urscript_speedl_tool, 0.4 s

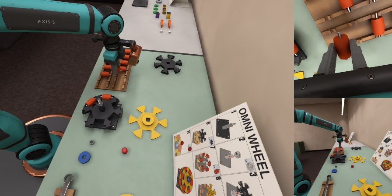R -121 486 535, 0 100 0, 21 0 98, 26. Camera 581, 4 80 60, 100 -5 0

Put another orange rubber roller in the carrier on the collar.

speedl(in_tool([0.024, -0.183, -0.015, -0.02, 0.00, 0.67]), a=5)
rq_move(255)
